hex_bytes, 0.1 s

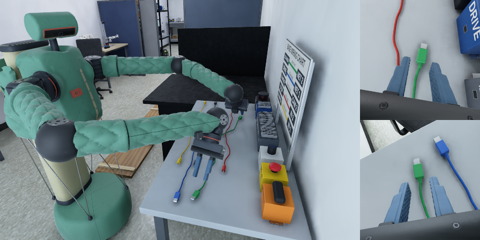R 49 527 591, -32 77 -54, -86 0 51, 30. L 302 528 1094, 30 76 58, 89 0 -46, 30. Base. Camera 586, -2 46 89, 100 4 0

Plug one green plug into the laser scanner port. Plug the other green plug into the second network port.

7FE7FD818800800800BAA7FD801812800800800B94800800800
